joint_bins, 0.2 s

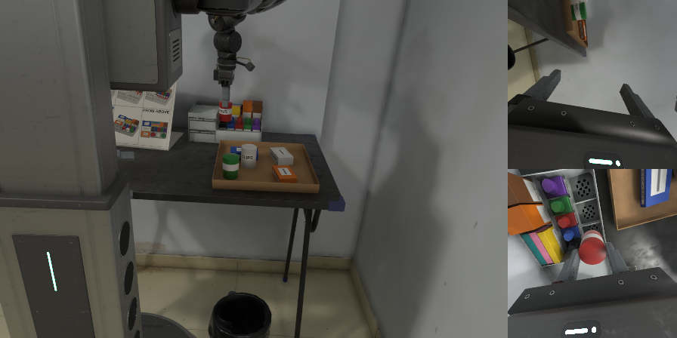R joints 93 20 -118 65 -67 14 51, 633 -252 871, 0 0 -100, -100 5 0, 48. L joints 9 28 -122 118 46 0 -114, 81 -57 826, 30 -95 -9, -30 -18 94, 110. Torso joints 745. Base. Camera -674 -302 1193, 91 -5 -41, -2 -100 6

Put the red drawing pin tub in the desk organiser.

123 136 131 148 138 103 139 104 128 128 128 128 128 128 128 255 128 128 128 128
